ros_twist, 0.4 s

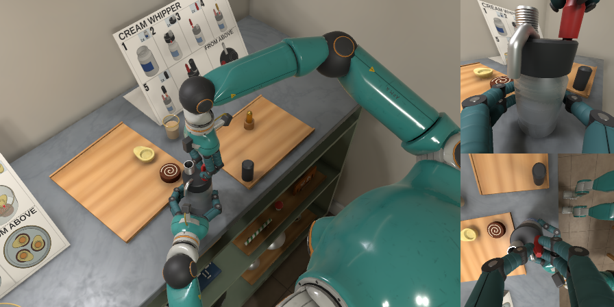R 456 115 174, 1 0 -100, -100 -3 -1, 5, tips 0 -12 145, 12 10 146, -12 10 146. L 476 128 55, 65 -73 -19, -75 -67 0, 65, tips 0 44 145, 12 -38 146, -12 -38 146. Base. Camera -25 463 963, 47 -42 -78, -67 -74 -1

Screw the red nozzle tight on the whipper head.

right_twist: {linear: {x: -0.002, y: -0.005, z: -0.001}, angular: {x: 0.02, y: 0.00, z: -2.03}}
right_gripper: {position: 0.000}
right_thumb: {thumb_x: 0.000, thumb_y: 0.000, thumb_z: 0.000}
right_index: {index_x: 0.000, index_y: 0.000, index_z: 0.000}
right_middle: {middle_x: 0.000, middle_y: 0.000, middle_z: 0.000}
left_twist: {linear: {x: 0.000, y: 0.000, z: 0.000}, angular: {x: 0.00, y: 0.00, z: 0.00}}
left_gripper: {position: 0.050}
left_thumb: {thumb_x: 0.000, thumb_y: 0.000, thumb_z: 0.000}
left_index: {index_x: 0.000, index_y: 0.000, index_z: 0.000}
left_middle: {middle_x: 0.000, middle_y: 0.000, middle_z: 0.000}
cmd_vel: {linear: {x: 0.000, y: 0.000}, angular: {z: 0.000}}
